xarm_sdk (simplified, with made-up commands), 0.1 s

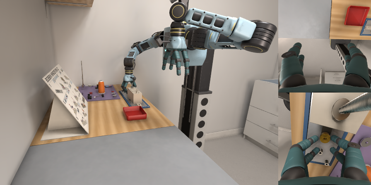R 330 -219 34, 0 0 -100, 97 26 0, 30, tips 18 -23 131, 19 23 131, -19 22 131, -19 -22 131. L 286 360 292, 0 0 -100, 0 -100 0, 112, tips 19 66 131, 19 -66 131, -19 -66 131, -19 66 131. Base. Camera 658 1001 406, -30 -91 -29, -95 31 2
right.set_servo_cartesian([330.2, -219.2, 34.4, -180.0, -0.1, 104.8])
right.set_gripper_position(230)
right.move_thumb(18.4, -23.1, 131.2)
right.move_index(18.6, 23.3, 131.3)
right.move_middle(-18.6, 22.5, 130.8)
right.move_ring(-18.6, -22.1, 130.7)
left.set_servo_cartesian([285.6, 360.2, 292.4, -180.0, 0.1, 0.0])
left.set_gripper_position(850)
left.move_thumb(18.6, 66.1, 131.0)
left.move_index(18.6, -66.1, 131.0)
left.move_middle(-18.6, -66.1, 131.0)
left.move_ring(-18.6, 66.1, 131.0)
base.move(0.0, 0.0, 0.0)

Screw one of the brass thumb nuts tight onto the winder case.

right.set_servo_cartesian([337.6, -216.0, 34.0, -179.9, -0.1, 128.3])
right.set_gripper_position(174)
right.move_thumb(18.4, -18.1, 131.2)
right.move_index(18.6, 17.3, 131.3)
right.move_middle(-18.6, 18.5, 130.8)
right.move_ring(-18.6, -18.1, 130.7)
left.set_servo_cartesian([285.5, 360.2, 292.5, -180.0, 0.1, 0.0])
